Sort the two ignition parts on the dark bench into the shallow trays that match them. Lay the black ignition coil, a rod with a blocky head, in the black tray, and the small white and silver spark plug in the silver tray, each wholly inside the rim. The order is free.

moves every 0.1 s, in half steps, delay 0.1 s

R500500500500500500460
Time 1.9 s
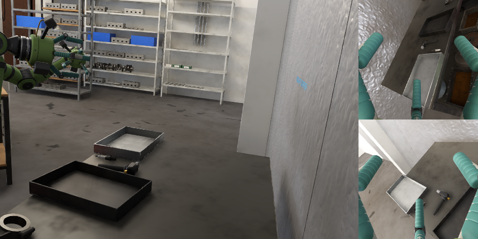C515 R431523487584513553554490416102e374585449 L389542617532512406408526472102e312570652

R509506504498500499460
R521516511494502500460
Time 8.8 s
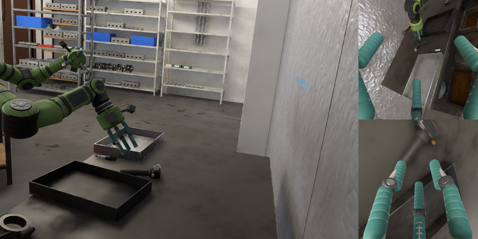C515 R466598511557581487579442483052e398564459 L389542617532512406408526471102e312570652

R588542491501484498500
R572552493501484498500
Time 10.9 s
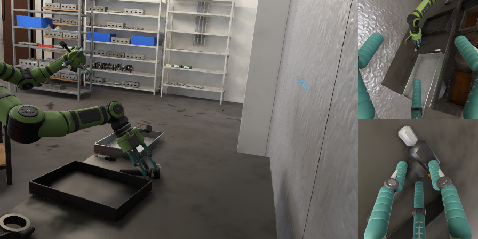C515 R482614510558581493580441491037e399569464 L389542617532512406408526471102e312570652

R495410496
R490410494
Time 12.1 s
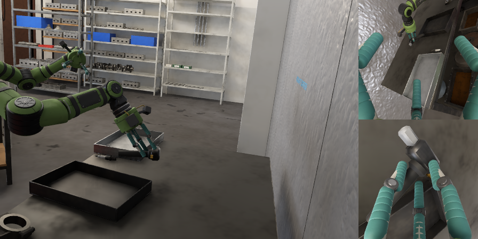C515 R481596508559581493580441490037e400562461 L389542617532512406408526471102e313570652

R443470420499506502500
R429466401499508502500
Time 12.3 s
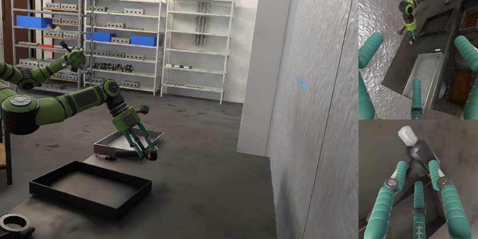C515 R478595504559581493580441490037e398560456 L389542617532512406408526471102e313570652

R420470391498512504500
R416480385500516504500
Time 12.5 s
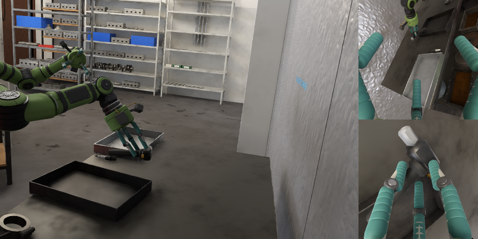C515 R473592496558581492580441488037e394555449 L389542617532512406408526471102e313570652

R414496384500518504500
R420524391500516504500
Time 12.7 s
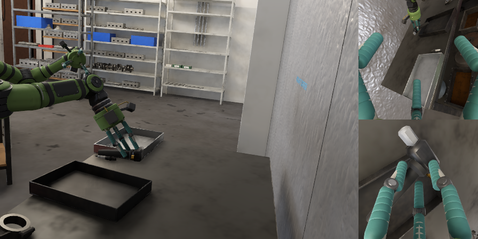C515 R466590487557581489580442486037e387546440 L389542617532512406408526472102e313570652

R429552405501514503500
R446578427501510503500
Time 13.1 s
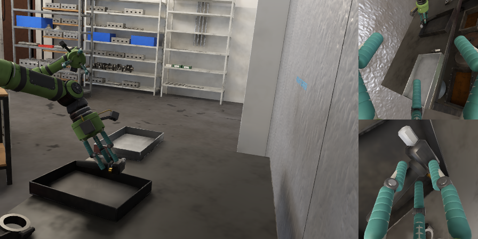C515 R454597471555582485579443479037e376525434 L388542617532512406408526471102e313570652

R487576484
R494556493
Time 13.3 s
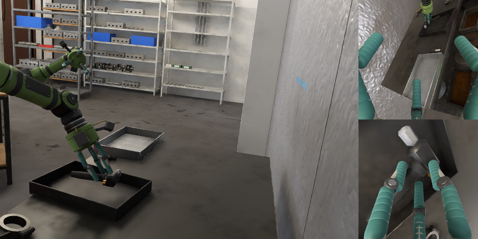C515 R452605467555582485579443478037e376525434 L389542617532512406408526471102e313570652

R496540498
R498522499
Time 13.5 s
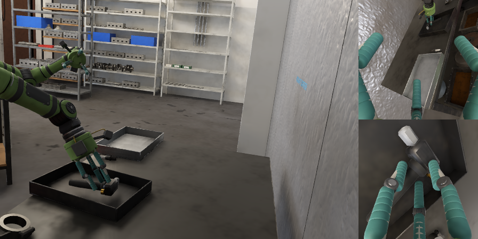C515 R451610467555582485579443478037e377527434 L389542617532512406408526471102e313570652

hold
hold
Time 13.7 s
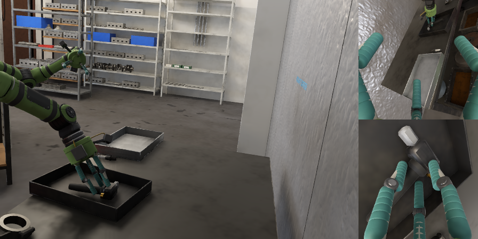C515 R451613467555582485579443478037e377529434 L389542617532512406408526471102e313570652

hold
hold
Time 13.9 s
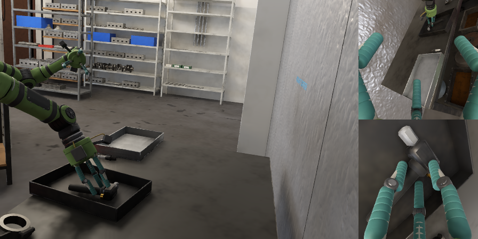C515 R451613467555582485579443478037e378529434 L389542617532512406408526471102e312570652

R500500500499500502515
hold
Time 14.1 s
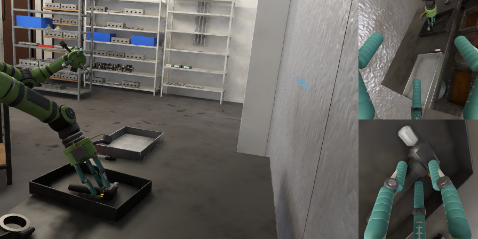C515 R451613467555582485579443478038e378529434 L389542617532512406408526471102e312570652

R500494500
R501490498
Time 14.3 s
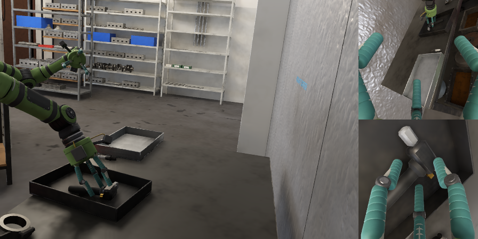C515 R451613467554582484579443478052e378529434 L389542617532512406408526471102e312570652

hold
hold
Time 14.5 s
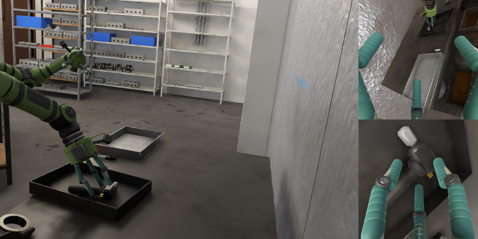C515 R451612466554582484579443478052e377528434 L389542617532512406408526471102e312570652

hold
hold
R496484505500500500494
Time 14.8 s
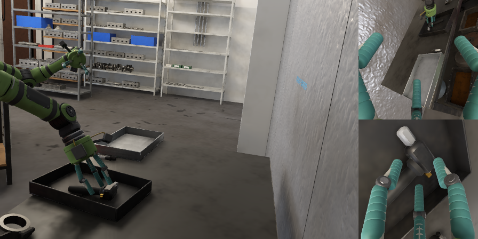C515 R451612466554582484579443478052e377528434 L389542617532512406408526471102e312570652

R491466511
R484440524
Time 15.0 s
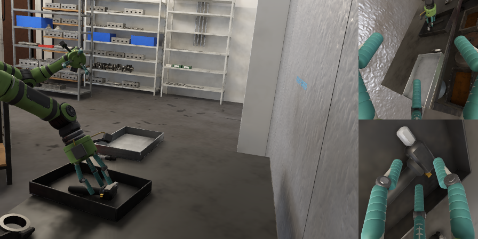C515 R451611467554582484579443478048e377528434 L389542617532512406408526471102e312570652

R478424536
R472414557500496500500
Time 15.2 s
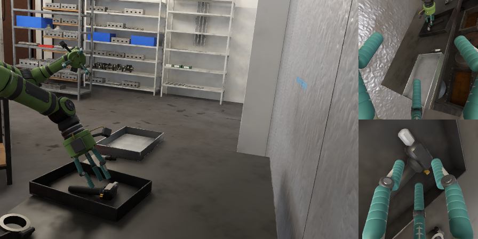C515 R449606469554582484579443478046e376526434 L389542617532512406408526471102e313570652

R469416578500490500500
R469428600500484500500
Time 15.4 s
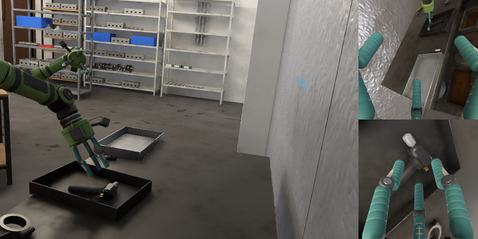C515 R447599473555582485580443479046e375523433 L389542617532512406408526471102e313570652

R471446616500480500500
R473468627500476500500
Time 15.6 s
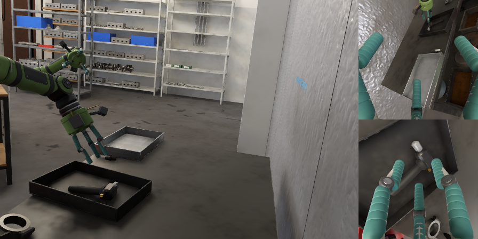C515 R444593481555582487580443483046e375523433 L389542617532512406408526471102e313570652

R477486633500474500500
R479504634501470498500
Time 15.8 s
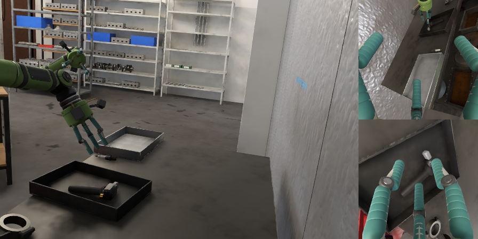C515 R442590492556582491581443488046e379529434 L389542617532512406408526471102e313570652

R483516634503470499500
R484530632501470498500e561634577
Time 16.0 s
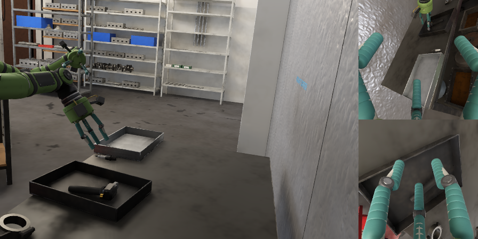C515 R440590503557582496582443495046e384541438 L389542617532512406408526471102e313570652

R487538629500472500500
R489546619500476500500
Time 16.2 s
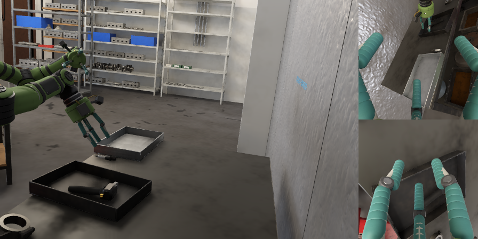C515 R439593514557582501582443502046e390553444 L389542617532512406408526471102e312570652

R493548605500480500500
R494546582501486498500
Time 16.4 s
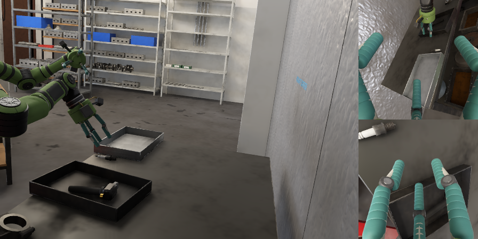C515 R438596524557582505582443507046e394562451 L389542617532512406408526471102e312570652

R497540559501490498500
R499524532
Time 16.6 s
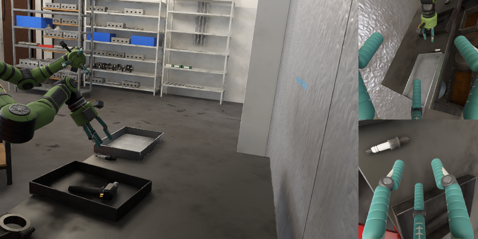C515 R438600530557582507581443511046e396567458 L389542617532512406408526471102e312570652

R500512515
hold
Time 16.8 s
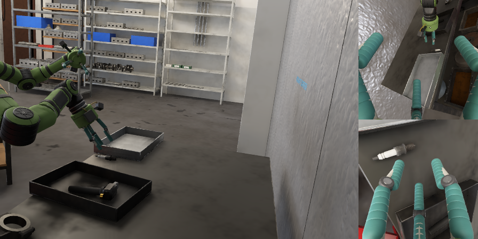C515 R438602533557582508581442512046e397570460 L389542617532512406408526471102e312570652

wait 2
R505508513
R511520526
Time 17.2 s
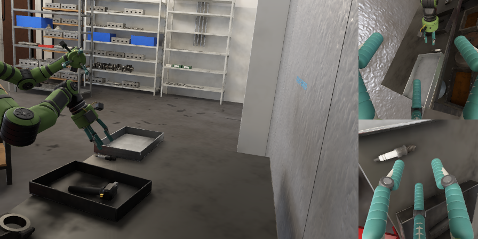C515 R438603533557582508581442512046e397570461 L389542617532512406408526471102e312570652

R515540537501500503500
R518554540
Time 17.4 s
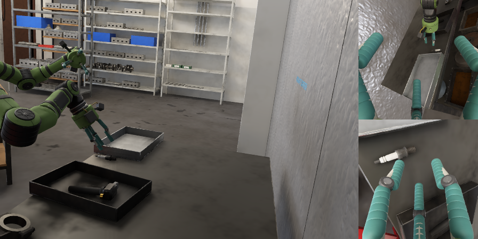C515 R439603535557582508581442512046e397572463 L389542617532512406408526471102e312570652

R516558528
R513556516
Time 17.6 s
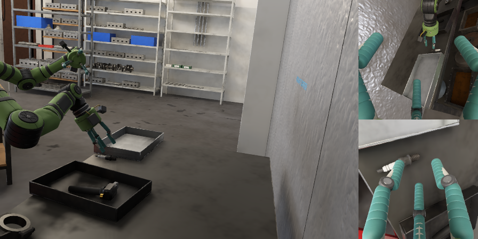C515 R440607538556582508581443511046e397574466 L389542617532512406408526471102e312570652

R508544506
R506534502
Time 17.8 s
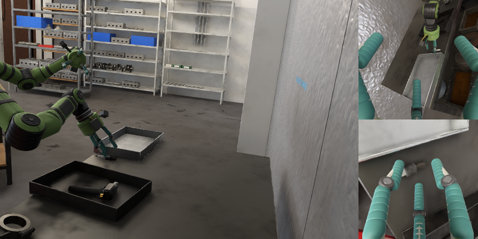C515 R441612540556582508582443511046e397576467 L389542617532512406408526471102e313570652

R504520502
R502510501
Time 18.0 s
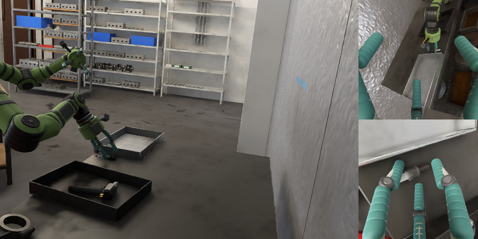C515 R442616540556582508582443511046e397577468 L389542617532512406408526471102e312570652

hold
hold
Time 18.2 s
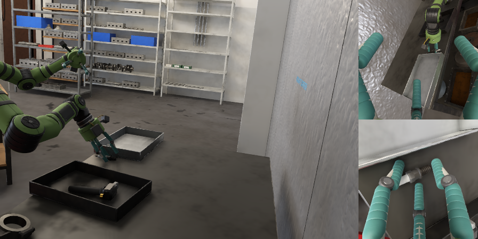C515 R442617541556582508581443511046e396578468 L389542617532512406408526471102e312570652

R500500500500500500460
R500500500500502500460
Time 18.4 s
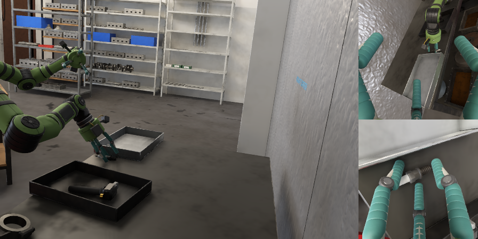C515 R442617541556582509581443511046e396578467 L389542617532512406408526471102e312570652

R500500500500502500460
R500500500500500500466
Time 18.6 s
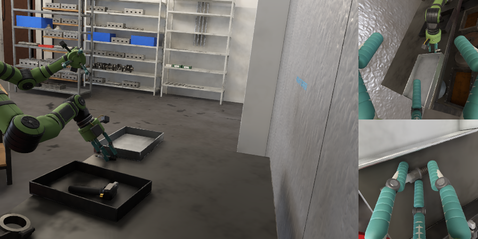C515 R442617540556582508582443511024e396578468 L389542617532512406408526471102e312570652

R500500500500500500500
R500496500
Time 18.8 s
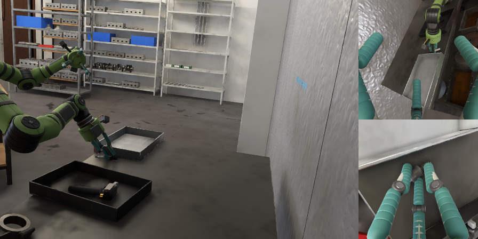C515 R442617541556582508582443511022e396578468 L389542617532512406408526471102e312570652

R500480500
R500460500
